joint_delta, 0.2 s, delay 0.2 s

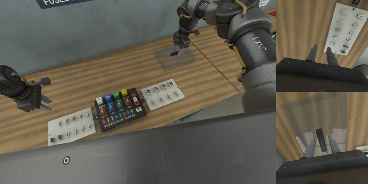R joints 94 21 -128 43 -66 28 14, 671 -372 68, 0 -1 -100, -97 -23 0, 44. L joints 116 59 -129 133 -69 -1 -100, 374 379 116, 0 0 -100, -98 -19 0, 32. Torso joints 743. Base. Camera 114 -10 601, 47 -8 -88, -16 -99 0

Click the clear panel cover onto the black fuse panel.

R498499500497499500503460 B500500500
